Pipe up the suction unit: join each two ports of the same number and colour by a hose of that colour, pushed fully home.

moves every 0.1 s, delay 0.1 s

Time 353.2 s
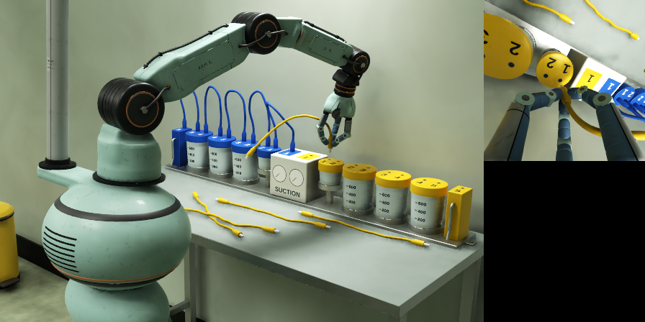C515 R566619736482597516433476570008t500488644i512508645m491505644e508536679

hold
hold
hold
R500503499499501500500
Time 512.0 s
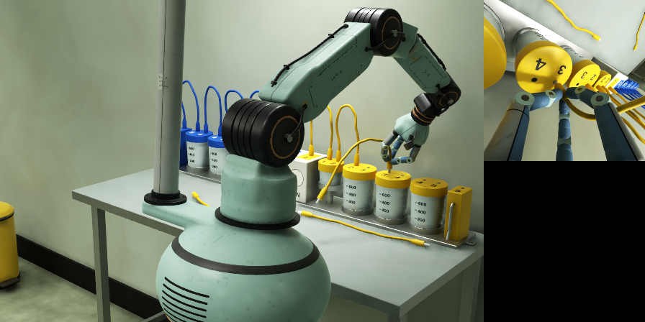C515 R603622702463583542440444558007t500488644i511505645m490506645e570531623

hold
hold
hold
hold
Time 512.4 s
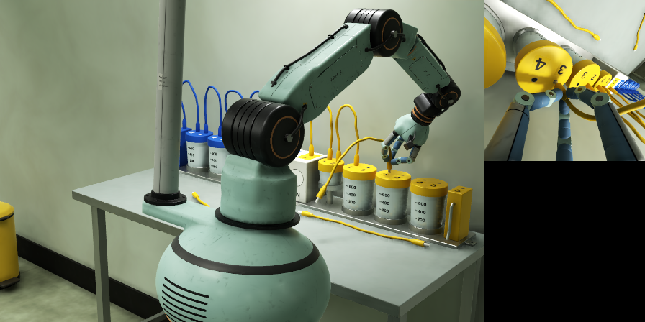C515 R603622702463583542440444558007t500488644i511505645m490506645e570531623

hold
hold
hold
hold
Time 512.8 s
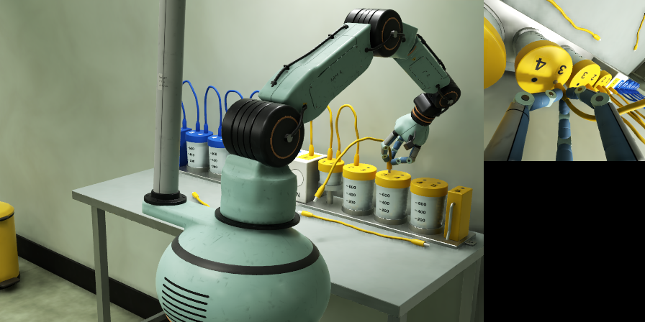C515 R603622702463583542440444558007t500488644i511505645m490506645e570531623

hold
hold
R500503500
R500504499
